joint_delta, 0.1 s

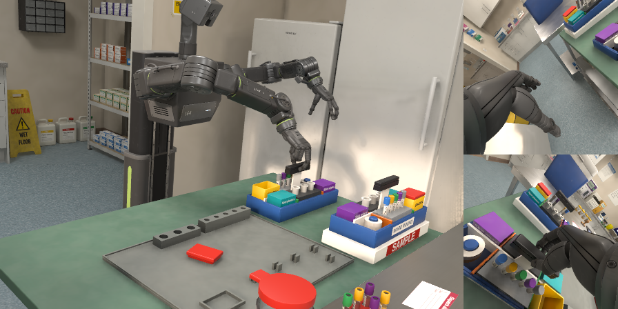R joints 106 23 -115 97 63 -67 91, 581 -55 132, 2 -2 -100, 99 -11 2, 13, tips 13 26 104, 21 51 105, 5 51 105, -9 36 47, -18 35 43. L joints 128 87 -113 123 78 -71 38, 454 360 230, 0 0 -100, -100 0 0, 81, tips 13 10 103, 18 -89 104, 3 -90 105, -11 -90 102, -24 -88 86. Torso joints 727. Base. Camera 1218 -1386 552, -54 80 -27, 81 58 9

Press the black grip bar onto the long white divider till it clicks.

R491500495494498506497487t506542474i495478490m499477486r500500500l501499501 L499494499495502501500500 T499 B500500500
